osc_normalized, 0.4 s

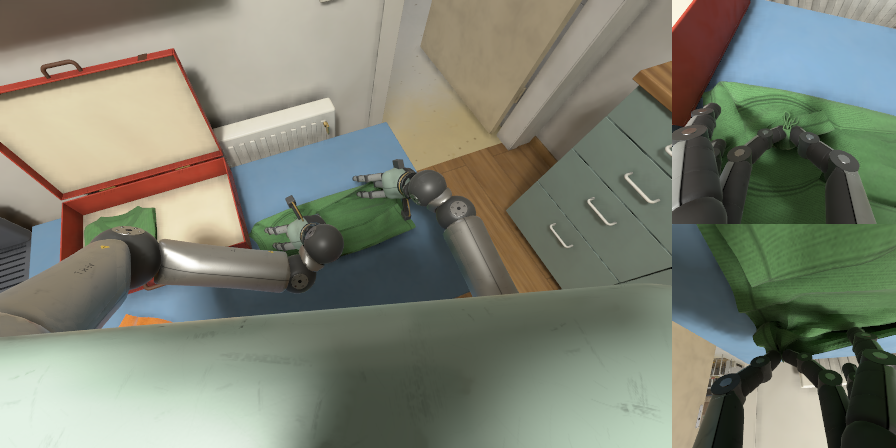R 590 -180 53, 64 19 -75, -28 96 1, 0, tips 0 -13 145, 23 77 145, 0 5 147, -23 78 145. L 471 65 41, 57 28 -77, 44 -90 0, 1, tips 0 15 145, 23 -77 145, 0 -3 147, -23 -77 145. Base. Head -5 64. Camera 115 -6 760, 44 -4 -90, -8 -100 0

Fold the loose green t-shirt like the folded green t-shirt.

[-0.043, -0.023, -0.059, 0.000, 0.000, 0.000, 1.00, 0.000, 0.000, 0.000, 0.000, 0.000, 0.000, 0.000, 0.000, 0.000, 0.000, 0.000, 0.000, -0.005, -0.006, -0.019, 0.000, 0.000, 0.000, 1.00, 0.000, 0.000, 0.000, 0.000, 0.000, 0.000, 0.000, 0.000, 0.000, 0.000, 0.000, 0.000, 0.000, 0.000, 0.000, 0.000, 0.000]
